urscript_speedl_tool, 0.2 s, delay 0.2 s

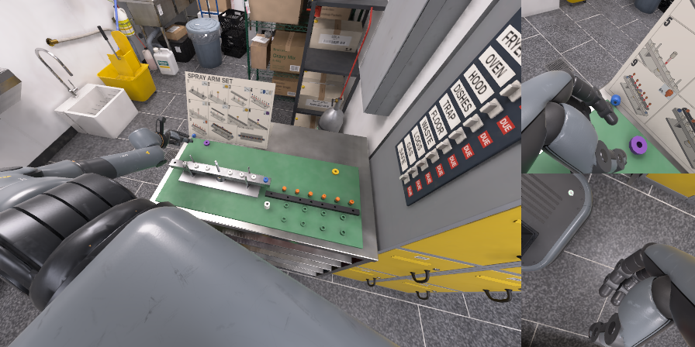R 272 917 -273, -40 62 -67, 31 78 54, 32, tips 17 23 124, 26 71 125, 6 71 124, -15 71 121. L -329 633 590, 68 65 34, 65 -33 -68, 17, tips 17 -23 123, 26 -69 125, 6 -44 75, -13 -40 67. Base. Head 31 57. Camera 1619, 0 84 54, 100 0 0

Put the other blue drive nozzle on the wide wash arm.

speedl(in_tool([0.000, 0.000, 0.000, 0.00, 0.00, 0.00]), a=5) # right
rq_move(172) # right
set_thumb([0.000, 0.000, 0.000]) # right
set_index([0.000, 0.000, 0.000]) # right
set_middle([0.000, 0.000, 0.000]) # right
set_ring([0.000, 0.000, 0.000]) # right
speedl(in_tool([0.076, -0.066, -0.002, 0.77, 0.05, -0.58]), a=5) # left
rq_move(209) # left
set_thumb([0.000, 0.000, 0.000]) # left
set_index([0.000, 0.000, 0.000]) # left
set_middle([0.000, 0.000, 0.000]) # left
set_ring([0.000, 0.000, 0.000]) # left
set_base([0.000, 0.000, 0.00])
set_head([0.00, 0.00])
